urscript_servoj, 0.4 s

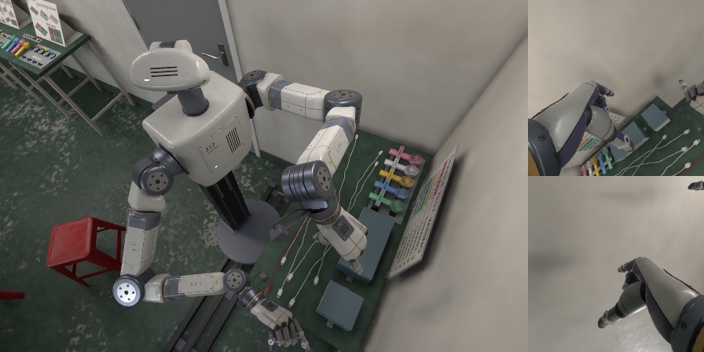R joints 29 52 -47 113 -32 -49 38, 638 -289 345, 78 -48 -41, 63 56 54, 72, tips 15 -12 123, 15 106 124, 6 43 75, -10 40 66, -22 39 60. L joints 105 4 -72 74 64 -98 64, 602 -65 582, 0 0 -100, -100 0 0, 72, tips 15 12 123, 15 -106 124, 6 -44 74, -10 -40 66, -22 -39 60. Torso joints 860. Base. Camera 638 -242 1214, -41 30 -86, 73 68 -11
servoj([0.5021, 0.9064, -0.8152, 1.9779, -0.5527, -0.8605, 0.6679]) # right
rq_move(64) # right
set_thumb([0.015, -0.012, 0.123]) # right
set_index([0.015, 0.106, 0.124]) # right
set_middle([0.006, 0.043, 0.075]) # right
set_ring([-0.010, 0.040, 0.066]) # right
set_little([-0.022, 0.039, 0.060]) # right
servoj([1.8339, 0.0684, -1.2580, 1.2856, 1.1199, -1.7181, 1.1237]) # left
rq_move(64) # left
set_thumb([0.015, 0.012, 0.123]) # left
set_index([0.015, -0.106, 0.124]) # left
set_middle([0.006, -0.044, 0.074]) # left
set_ring([-0.010, -0.040, 0.066]) # left
set_little([-0.022, -0.039, 0.060]) # left
set_torso([0.860])
set_base([0.000, 0.000, 0.0000])

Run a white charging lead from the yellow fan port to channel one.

servoj([0.4632, 0.6214, -0.8810, 1.9285, -0.5931, -1.2818, 0.4549]) # right
rq_move(65) # right
set_index([0.016, 0.106, 0.124]) # right
set_middle([0.006, 0.044, 0.075]) # right
set_little([-0.021, 0.038, 0.060]) # right
servoj([1.8347, 0.0680, -1.2573, 1.2854, 1.1204, -1.7185, 1.1238]) # left
set_middle([0.006, -0.044, 0.075]) # left
set_ring([-0.010, -0.040, 0.067]) # left
set_little([-0.021, -0.038, 0.060]) # left
set_base([0.000, 0.000, -0.0001])
